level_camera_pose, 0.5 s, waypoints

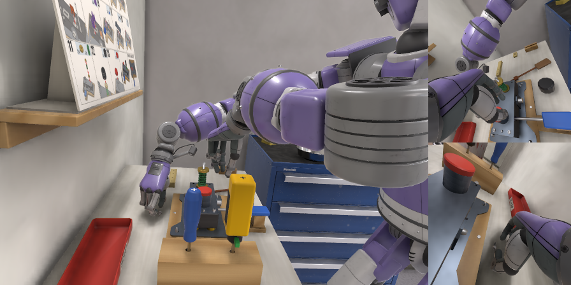R -127 393 663, 0 100 0, -19 0 -98, 12, tips 18 28 107, 18 67 108, 6 43 74, -10 40 66. L 46 239 629, 0 100 0, 54 0 -84, 20, tips 15 -29 125, 24 -64 126, 6 -64 125, -10 -40 66. Base. Camera 403, 2 26 96, 100 -9 0
R468598416500600500481500402012t500500500i500500500m500500500r500500500 L511560407500600500554500416020t500500500i500500500m500500500r500500500 B500500500

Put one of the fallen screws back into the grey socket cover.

R470601415500600500494500400013t500499500 L511560407500600500554500416019
